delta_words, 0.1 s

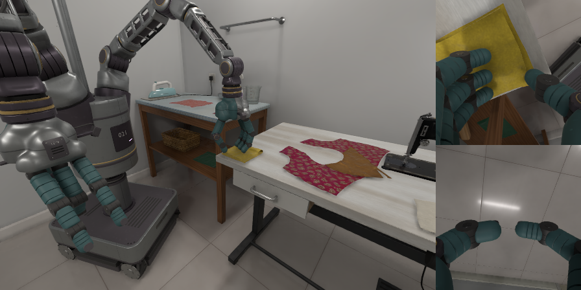R -377 332 382, 0 100 -1, 85 0 -52, 20, tips 0 -26 208, 37 164 206, 0 23 211, -37 164 206. L 64 370 847, 3 100 1, -94 3 -33, 54, tips 0 43 232, 37 -39 234, 0 -40 234, -37 -40 234. Camera 514, -1 39 92, 100 2 0

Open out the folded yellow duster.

R right 0 open 1t500500500i500501500m500500500r500500500 L down 6 open 1t500501500i500499500m500500500r500500500
